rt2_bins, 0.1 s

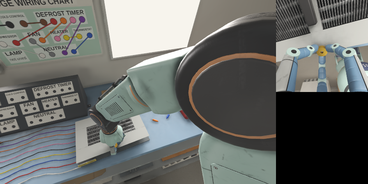R 316 214 70, 1 1 -100, -66 -75 -1, 19, tips 0 -18 146, 15 9 146, -15 9 146. Base. Camera 55 185 633, 69 -22 -69, -30 -95 0

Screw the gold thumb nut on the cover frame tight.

0 128 128 128 128 128 152 245 128 124 130 134 130 130 123 132 131 128 128 128
